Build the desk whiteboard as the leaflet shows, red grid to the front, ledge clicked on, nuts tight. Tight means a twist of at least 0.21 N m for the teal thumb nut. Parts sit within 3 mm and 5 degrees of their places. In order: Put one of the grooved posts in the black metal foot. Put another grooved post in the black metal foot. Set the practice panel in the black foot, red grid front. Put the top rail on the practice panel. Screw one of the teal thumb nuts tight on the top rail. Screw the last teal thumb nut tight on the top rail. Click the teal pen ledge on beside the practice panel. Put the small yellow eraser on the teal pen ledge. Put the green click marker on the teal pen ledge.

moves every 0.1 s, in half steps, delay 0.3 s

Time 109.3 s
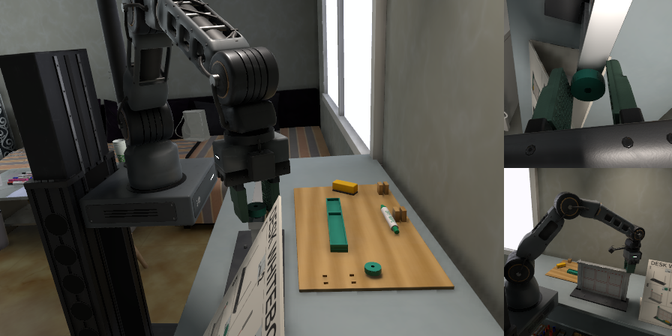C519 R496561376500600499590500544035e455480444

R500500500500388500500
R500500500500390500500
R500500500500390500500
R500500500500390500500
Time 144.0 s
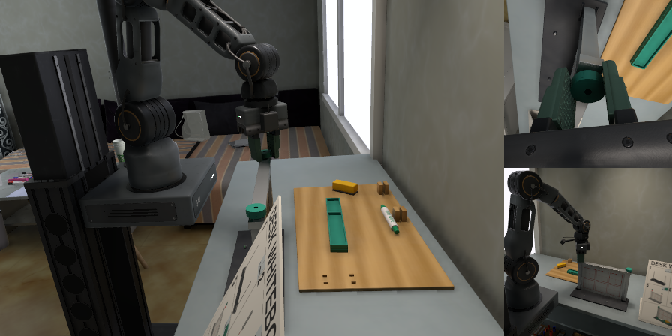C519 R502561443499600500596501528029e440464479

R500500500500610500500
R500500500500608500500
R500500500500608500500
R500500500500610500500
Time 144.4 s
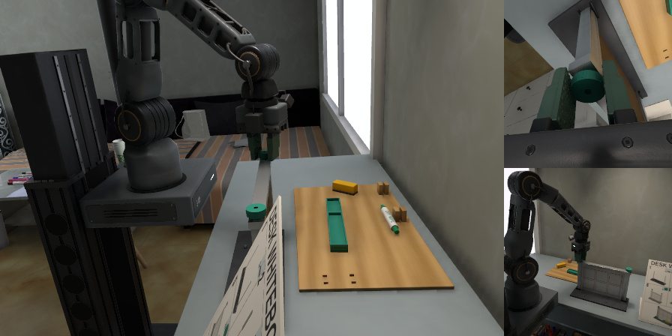C519 R502561443499600500585500448029e440464479

R500500500500610500500
R500500500500600500500
R500500500498562501500
R500500500498522501500
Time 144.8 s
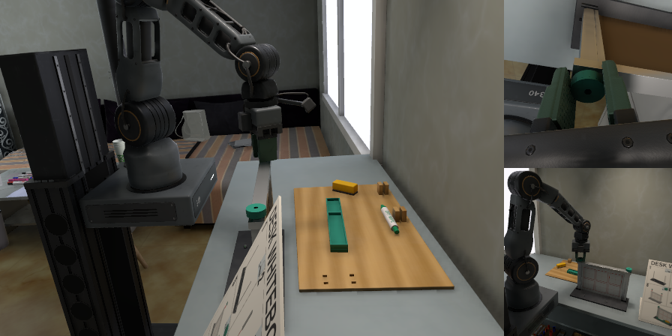C519 R502561443500600500519500402029e440464479

hold
hold
R500500500500500500510
R500500500500500500506
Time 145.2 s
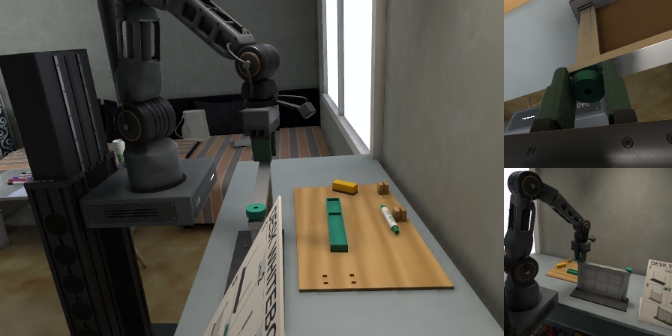C519 R502561443499600500472500404029e440464479

hold
hold
R500500500500492500500
R500500500500454500500
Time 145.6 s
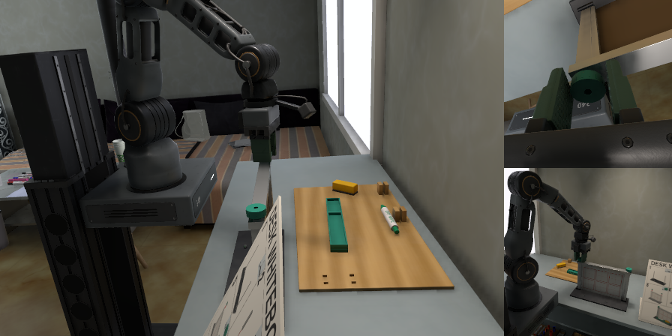C519 R502561443500600500471500404039e440464479

R500500500500412500500
R500500500500394500500
R500500500500390500500
R500500500500390500500
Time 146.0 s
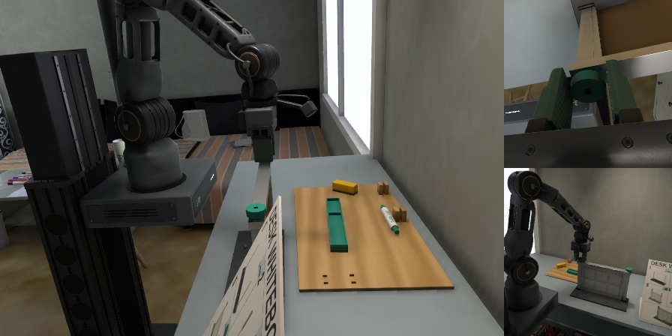C519 R502561443499600500495500400035e440464479

R500500500500390500500
R500500500500390500500
R500500500500390500500
R500500500500388500500
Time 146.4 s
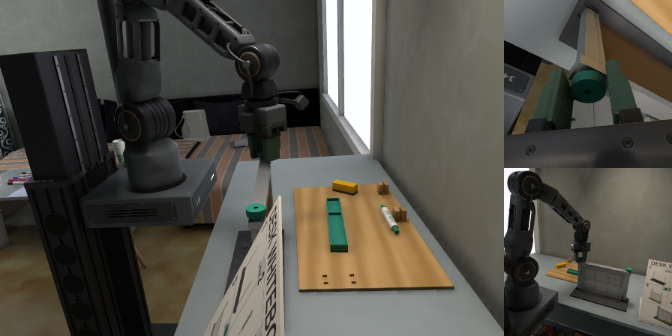C519 R502561443500600500570500429035e440464479

R500500500500388500500
R500500500500390500500
R500500500501392502500
R500500500501390502500
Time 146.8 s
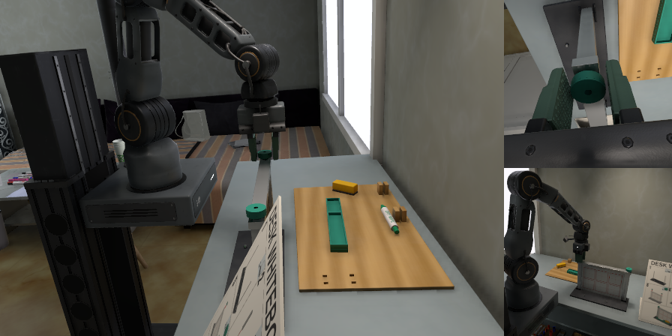C519 R502561443500600499600500505035e440464479

R500500500500390500500
R500500500500388500500
R500500500500388500500
R500500500500390500500
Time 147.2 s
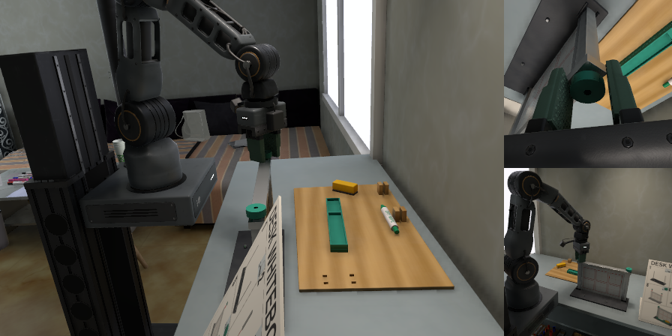C519 R502561443499600500564500577035e440464479

R500500500500390500500
R500500500500390500500
R500500500500390500500
R500500500500390500500
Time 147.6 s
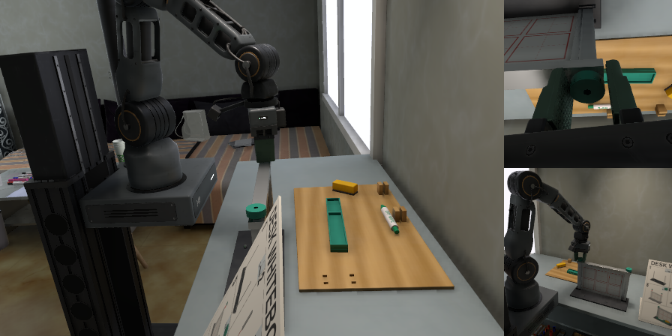C519 R502561443500600500486500599035e440464479

R500500500500390500500
R500500500500390500500
R500500500500390500500
R500500500500390500500
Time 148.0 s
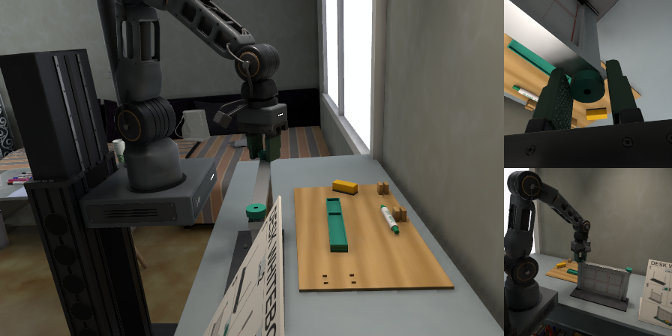C519 R502561444500600500417500556035e440464479

R500500500500390500491
R500500500500390500500
R500500500500396500500
R500500500500436500500
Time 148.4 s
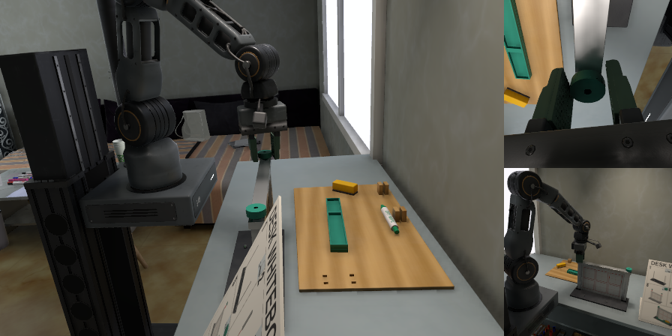C519 R502561444500600500403500477035e440464479

R500500500500478500500
hold
hold
R500500500500500500497
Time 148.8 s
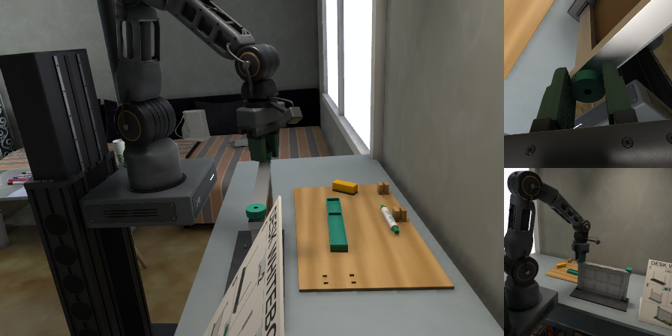C519 R502561443500600500433500426029e440464479

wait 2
R500500500500546500500
R500500500500594500500
R500500500500610500500
R500500500500610500500
R500500500499612498500
